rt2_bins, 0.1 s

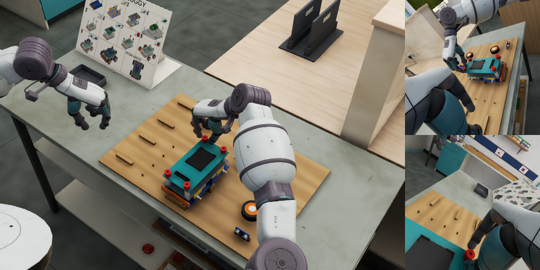R 876 42 892, -1 11 -99, 5 99 11, 12, tips 20 33 153, 26 75 155, 9 56 87. L 643 261 992, -1 2 -100, -69 72 2, 14, tips 21 -34 153, 23 -82 155, 9 -55 93. Base. Camera 111 -545 1905, 54 42 -72, 61 -79 0

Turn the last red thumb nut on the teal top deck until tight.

0 128 128 128 128 128 128 249 125 131 128 131 125 128 128 128 128 128 128 128 128 128 128 225 128 128 128 128 128 128 128 128 128 128 128 128
